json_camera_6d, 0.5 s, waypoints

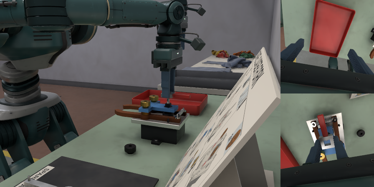R 78 -5 703, 1 97 24, -41 22 -88, 31. L 147 -178 983, 2 97 24, -40 22 -89, 110. Base. Camera 294, -2 -97 -24
{"right": {"position": [0.078, -0.005, 0.703], "rotation": [0.911, 0.089, -0.402, -0.411, 0.225, -0.883], "gripper": 0.031}, "left": {"position": [0.147, -0.178, 0.983], "rotation": [0.916, 0.081, -0.394, -0.402, 0.224, -0.888], "gripper": 0.110}, "base": [0.000, 0.000, 0.000]}

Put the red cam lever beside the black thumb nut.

{"right": {"position": [0.034, 0.035, 0.621], "rotation": [0.911, 0.090, -0.402, -0.411, 0.224, -0.883], "gripper": 0.021}, "left": {"position": [0.146, -0.178, 0.983], "rotation": [0.916, 0.081, -0.394, -0.402, 0.224, -0.888], "gripper": 0.110}, "base": [0.000, 0.000, 0.000]}
